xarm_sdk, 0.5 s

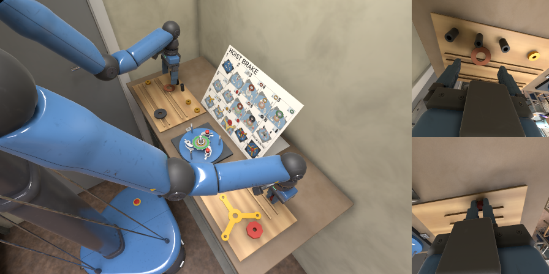R 558 -383 26, 0 0 -100, 1 -100 0, 15. L 508 344 85, -19 0 -98, 1 -100 0, 87. Base. Camera 210 -524 790, 30 52 -80, 86 -51 -1
right.set_servo_cartesian([558.3, -382.8, 25.8, 180.0, 0.1, 0.5])
right.set_gripper_position(135)
left.set_servo_cartesian([508.0, 343.9, 85.4, -179.8, 11.0, 0.4])
left.set_gripper_position(788)
base.move(0.0, 0.0, 0.0)

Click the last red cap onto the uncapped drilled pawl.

right.set_servo_cartesian([555.8, -375.9, 83.8, 180.0, 0.1, 0.5])
right.set_gripper_position(61)
